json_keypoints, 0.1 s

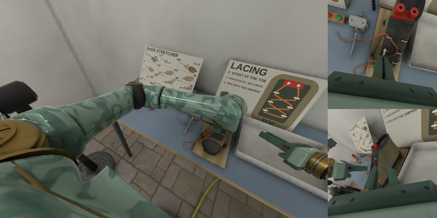R 531 -141 192, 57 73 -38, 63 -69 -37, 24. L 519 23 141, 45 2 -90, 4 -100 0, 3. Base. Camera 135 43 573, 58 37 -72, 54 -84 0
{"right": {"points": [461.7, -228.6, 236.9, 516.8, -126.2, 200.1, 544.4, -156.4, 183.6]}, "left": {"points": [466.0, 21.3, 248.6, 519.8, 11.9, 141.1, 519.0, 34.9, 141.2]}, "base": [0.0, 0.0, 0.000]}

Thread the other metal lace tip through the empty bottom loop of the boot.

{"right": {"points": [461.7, -228.7, 236.8, 516.8, -126.3, 200.0, 544.3, -156.5, 183.6]}, "left": {"points": [439.6, -2.3, 226.2, 493.3, -10.3, 118.7, 492.6, 9.8, 118.8]}, "base": [-0.1, 0.0, 0.000]}
